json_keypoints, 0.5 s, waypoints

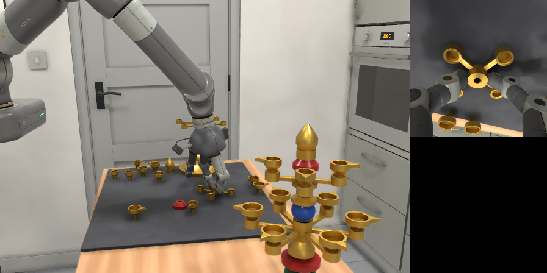R 685 -64 38, 16 7 -99, -40 91 0, 23, tips 0 -25 175, 30 115 165, 0 21 178, -30 115 166. Base. Camera 616 -1077 438, 4 97 -25, 100 -5 -2
{"arm": {"points": [666.1, -72.8, 155.9, 693.3, -83.6, 37.6, 676.1, -44.6, 37.8], "thumb": [0.0, -25.4, 175.4], "index": [30.3, 115.1, 165.3], "middle": [0.0, 20.5, 177.6], "ring": [-30.3, 114.6, 165.6]}, "base": [0.0, 0.0, 0.000]}

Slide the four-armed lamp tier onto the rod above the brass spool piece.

{"arm": {"points": [599.9, -57.6, 225.8, 625.4, -58.4, 107.7, 610.8, -34.5, 107.7], "thumb": [0.0, -13.6, 171.6], "index": [30.3, 105.0, 172.1], "middle": [0.0, 3.7, 170.8], "ring": [-30.3, 102.4, 173.2]}}
